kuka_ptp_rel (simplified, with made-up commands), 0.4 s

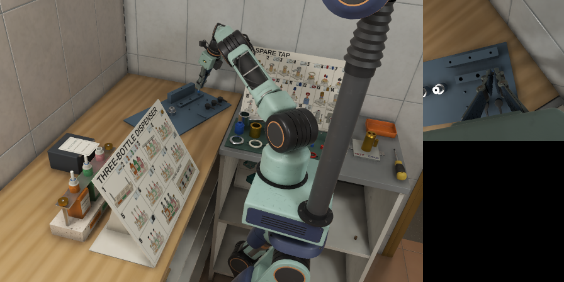R joints 43 71 -39 45 56 62 121, 496 -600 926, 32 -11 -94, -31 -95 0, 6. Torso joints 391. Base. Camera -11 902 1722, 23 -79 -57, -95 -32 7

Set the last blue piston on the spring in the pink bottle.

PTP_REL {A1 -6.93, A2 -7.59, A3 1.95, A4 13.12, A5 -1.03, A6 -2.20, A7 -9.76}
GRIP(0.0)
